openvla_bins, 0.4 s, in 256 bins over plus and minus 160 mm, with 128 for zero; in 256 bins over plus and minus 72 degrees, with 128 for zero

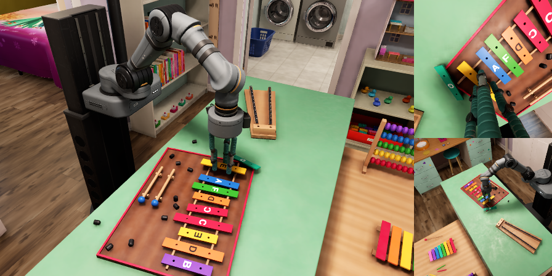R 51 87 942, -1 82 58, -33 54 -77, 37. Base. Camera 665, 2 -81 -58

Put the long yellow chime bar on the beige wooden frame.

153 83 173 128 125 126 61 128 128 128
